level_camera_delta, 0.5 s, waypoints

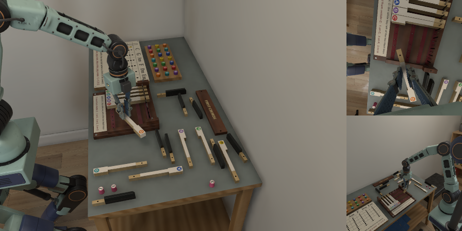R -194 730 854, -1 100 1, 79 0 61, 13. Base. Camera 839, -1 66 75, 100 1 0

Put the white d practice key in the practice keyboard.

R512500574501619499487 B500501500
